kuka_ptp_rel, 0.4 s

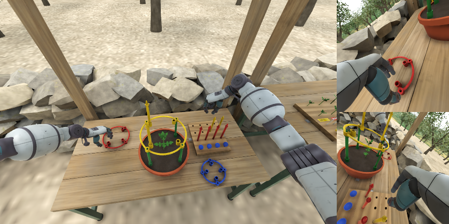R joints 57 31 -35 67 79 -80 -65, 775 -239 269, -1 1 -100, 20 98 0, 7, tips 21 38 153, 23 78 155, 9 54 93. L joints 62 62 -92 74 109 -15 -38, 645 483 68, 1 0 -100, -88 48 -1, 61, tips 22 -17 153, 34 -98 155, 9 -98 154. Torso joints 548. Head 3 46. Camera 135 4 909, 70 4 -72, 5 -100 0

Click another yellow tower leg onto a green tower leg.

R: PTP_REL {A1 1.37, A2 -1.17, A3 0.60, A4 -10.12, A5 0.69, A6 0.56, A7 -8.68}
R: GRIP(7.1)
L: GRIP(60.7)
